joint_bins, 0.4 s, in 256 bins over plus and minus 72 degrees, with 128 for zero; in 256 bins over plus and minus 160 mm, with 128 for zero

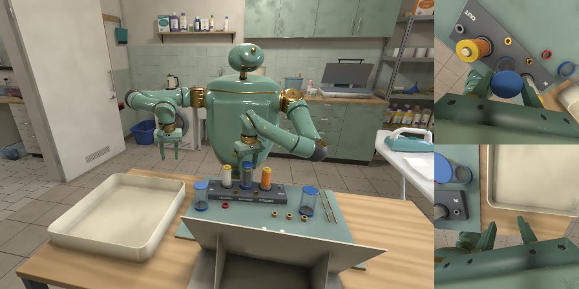R joints 101 61 -91 121 128 -110 76, 407 -264 1046, 2 0 -100, 34 -94 1, 45. L joints 67 21 -65 122 136 -153 -171, 351 64 1002, 1 0 -100, 55 -83 1, 58. Torso joints 354. Base. Camera 1211 115 1479, -90 -19 -40, -21 98 0

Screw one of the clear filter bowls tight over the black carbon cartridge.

128 128 128 128 128 128 128 104 128 128 128 129 128 128 126 127 128 128 128 128
